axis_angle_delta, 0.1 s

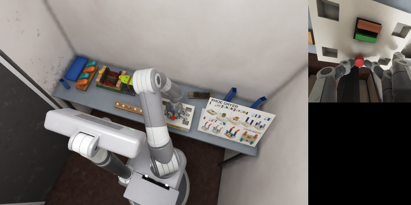R 425 58 108, -15 -10 -98, 28 -96 6, 24, tips 0 -26 175, 30 103 173, 0 22 177, -30 94 176. Base. Camera -91 -16 1368, 41 18 -90, 38 -92 -1

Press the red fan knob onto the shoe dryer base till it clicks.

position: 0.0 0.0 -0.5; gripper: 1.0; thumb: 0.0 2.9 -1.3; index: 0.0 0.5 -0.3; middle: 0.0 -4.2 -2.2; ring: 0.0 0.0 0.0
